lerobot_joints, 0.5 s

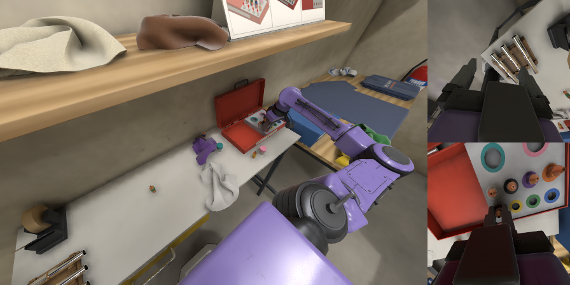R joints 107 109 77 100 -65 -96 28, 383 -613 49, 25 -3 -97, -14 -99 -1, 16. L joints 136 105 63 136 39 144 -162, 319 380 121, 0 0 -100, 64 -77 0, 94. Torso joints 669. Base. Head -38 48. Camera 112 -48 553, 53 -41 -74, -62 -79 0
{"right_j1.pos": 106.9, "right_j2.pos": 109.3, "right_j3.pos": 77.3, "right_j4.pos": 100.3, "right_j5.pos": -65.4, "right_j6.pos": -95.8, "right_j7.pos": 28.5, "right_grip.pos": 17, "left_j1.pos": 136.4, "left_j2.pos": 104.9, "left_j3.pos": 63.1, "left_j4.pos": 135.6, "left_j5.pos": 39.3, "left_j6.pos": 143.7, "left_j7.pos": -162.2, "left_grip.pos": 100, "t1.pos": 668.6, "forward.pos": 0.0, "left.pos": 0.0, "turn_left.pos": 0.0, "pan.pos": -38.1, "tilt.pos": 48.0}

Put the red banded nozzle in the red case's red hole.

{"right_j1.pos": 107.0, "right_j2.pos": 109.3, "right_j3.pos": 77.4, "right_j4.pos": 100.4, "right_j5.pos": -65.3, "right_j6.pos": -96.0, "right_j7.pos": 28.6, "right_grip.pos": 33, "left_j1.pos": 136.4, "left_j2.pos": 104.9, "left_j3.pos": 63.1, "left_j4.pos": 135.6, "left_j5.pos": 39.3, "left_j6.pos": 143.7, "left_j7.pos": -162.2, "left_grip.pos": 100, "t1.pos": 668.5, "forward.pos": 0.0, "left.pos": 0.0, "turn_left.pos": 0.0, "pan.pos": -38.1, "tilt.pos": 48.0}
